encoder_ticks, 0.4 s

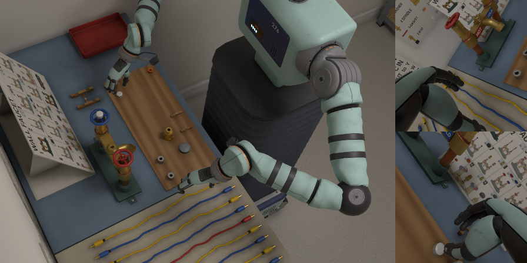R joints 21 53 -40 114 47 -71 62, 435 -225 66, 1 0 -100, 97 22 1, 32, tips 13 17 104, 20 62 105, 5 62 105. L joints 26 67 -36 127 65 -74 61, 411 238 154, 0 0 -100, -94 33 0, 71, tips 13 2 105, 20 -81 105, 5 -81 105. Torso joints 343. Base. Camera 813 695 1458, -32 -40 -86, -86 50 9
2291,2647,1592,3345,2585,1238,2758,32,13,17,104,20,62,105,5,62,105,2342,2812,1634,3489,2784,1208,2744,71,13,2,105,20,-81,105,5,-81,105,343,0,0,2048

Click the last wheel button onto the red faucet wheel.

2260,2631,1589,3322,2534,1265,2767,32,13,17,104,20,62,105,5,62,105,2342,2812,1634,3489,2783,1209,2744,71,13,2,105,20,-81,105,5,-81,105,343,0,0,2048
